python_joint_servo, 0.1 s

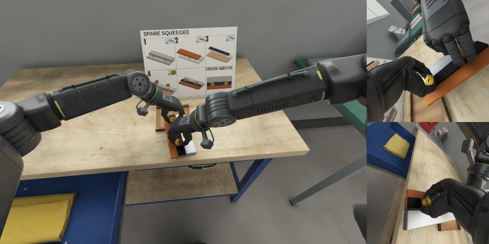R joints 107 36 -123 120 70 -27 29, 439 -24 962, 1 2 -100, 42 91 3, 18, tips 12 26 104, 19 57 105, 4 55 105, -9 36 47, -18 35 43. L joints 81 27 -90 84 103 -51 -33, 539 -7 961, 0 -3 -100, -12 99 -3, 19, tips 12 -23 104, 19 -55 105, 5 -54 105, -9 -36 47, -18 -35 43. Torso joints 748. Base. Head -5 49. Camera 134 -8 1415, 65 -6 -76, -9 -100 0
right.servo_j([1.862, 0.631, -2.152, 2.088, 1.226, -0.473, 0.514])
right.gripper.move(0.018)
right.move_thumb(0.012, 0.026, 0.104)
right.move_index(0.019, 0.057, 0.105)
right.move_middle(0.004, 0.055, 0.105)
right.move_ring(-0.009, 0.036, 0.047)
right.move_little(-0.018, 0.035, 0.043)
left.servo_j([1.421, 0.473, -1.574, 1.468, 1.796, -0.893, -0.583])
left.gripper.move(0.019)
left.move_thumb(0.012, -0.023, 0.104)
left.move_index(0.019, -0.055, 0.105)
left.move_middle(0.005, -0.054, 0.105)
left.move_ring(-0.009, -0.036, 0.047)
left.move_little(-0.018, -0.035, 0.043)
torso.move(0.748)
base.move(0.000, 0.000, 0.000)
head.move(-0.089, 0.851)

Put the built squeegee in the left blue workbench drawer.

right.servo_j([1.865, 0.630, -2.150, 2.090, 1.227, -0.476, 0.515])
right.gripper.move(0.003)
right.move_thumb(0.014, 0.055, 0.090)
right.move_index(0.017, 0.041, 0.100)
right.move_middle(0.005, 0.046, 0.102)
right.move_ring(-0.009, 0.036, 0.046)
left.servo_j([1.424, 0.478, -1.575, 1.481, 1.792, -0.890, -0.572])
left.gripper.move(0.003)
left.move_thumb(0.018, -0.052, 0.092)
left.move_index(0.017, -0.038, 0.099)
left.move_middle(0.004, -0.040, 0.099)
left.move_ring(-0.009, -0.035, 0.047)
left.move_little(-0.018, -0.035, 0.042)
base.move(-0.002, 0.002, 0.000)
head.move(-0.090, 0.851)
